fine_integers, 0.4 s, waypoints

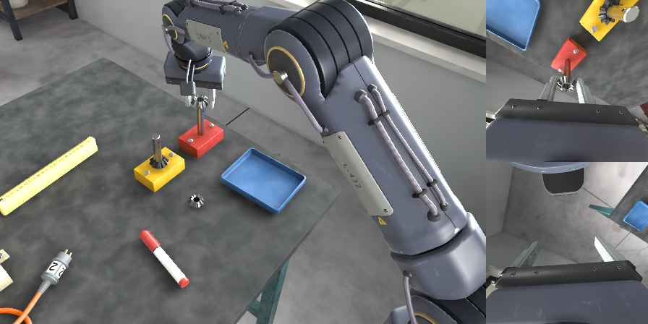R 377 14 1220, 0 0 -100, 0 100 0, 110. L 526 593 979, 26 -2 -96, 5 100 -1, 39. Camera -162 474 1506, 70 1 -71, 8 -100 6
37697,1415,122032,-16,-31391,27,11000,52566,59268,97874,640,28756,-186,3923

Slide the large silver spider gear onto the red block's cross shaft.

37698,1411,122032,-17,-31402,10,11000,52529,59253,97300,652,28822,-106,2433
